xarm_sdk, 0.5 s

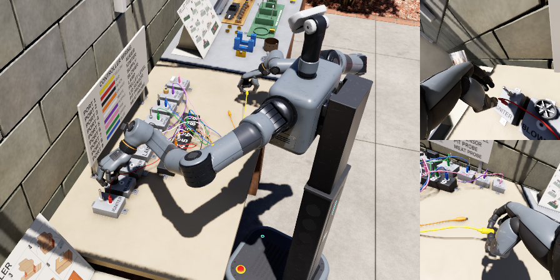R 427 -343 75, -5 29 -96, 100 6 -4, 0, tips 16 34 107, 25 55 109, 6 45 64, -14 43 57. L 541 499 151, 7 11 -99, -30 -94 -13, 24, tips 16 -27 123, 25 -67 124, 6 -68 124, -13 -41 65. Base. Camera -342 1288 1361, 38 -64 -66, -85 -53 3
right.set_servo_cartesian([427.0, -342.5, 74.8, -177.8, -16.7, 92.6])
right.set_gripper_position(0)
right.move_thumb(15.8, 33.8, 107.1)
right.move_index(24.7, 55.4, 108.7)
right.move_middle(5.6, 44.5, 64.0)
right.move_ring(-13.5, 42.7, 56.6)
left.set_servo_cartesian([541.5, 498.8, 150.7, -172.4, -2.0, -17.9])
left.set_gripper_position(216)
left.move_thumb(16.3, -26.7, 123.2)
left.move_index(25.3, -66.8, 124.2)
left.move_middle(5.6, -68.4, 124.4)
left.move_ring(-13.2, -40.5, 64.6)
base.move(0.0, 0.0, 0.0)

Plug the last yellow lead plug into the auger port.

right.set_servo_cartesian([444.3, -287.5, 113.2, -176.6, -30.9, 98.2])
right.move_thumb(18.9, 43.8, 102.8)
right.move_index(23.8, 46.5, 103.7)
right.move_middle(5.6, 44.5, 63.9)
right.move_ring(-13.4, 42.9, 57.3)
left.set_servo_cartesian([542.4, 423.5, 202.5, -167.2, 3.4, -36.0])
left.set_gripper_position(218)
left.move_thumb(17.1, -26.3, 123.3)
left.move_index(25.3, -67.8, 124.2)
left.move_middle(5.6, -68.5, 124.3)
left.move_ring(-13.3, -40.0, 66.5)
